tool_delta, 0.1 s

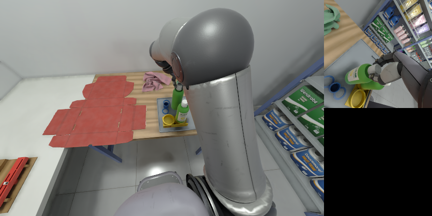R 86 370 401, 0 100 0, 100 0 -3, 21, tips 12 22 104, 21 55 105, 6 55 105, -8 35 48. Base. Camera 573, 0 81 59, 100 0 0

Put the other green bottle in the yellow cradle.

R495494496500501474485t503528488i497484495m499486494r500501499 B500500500
